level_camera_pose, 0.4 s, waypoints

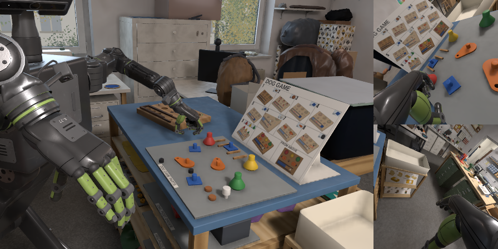R -131 268 366, 0 100 0, 97 0 -25, 96, tips 15 -12 123, 21 106 124, 4 106 125, -13 107 122, -28 104 102. L 25 475 1106, 0 100 0, -100 0 2, 19, tips 17 -23 106, 17 -71 107, 6 -43 74, -10 -40 66, -21 -39 60. Base. Camera 526, 1 36 93, 100 -4 0
R467567341500600500597500475096t500500500i500500500m500500500r500500500l500500500 L506619527500600500400500502019t500500500i500500500m500500500r500500500l500500500 B500500500

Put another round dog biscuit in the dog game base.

L515619490500600499400500502019m499500500
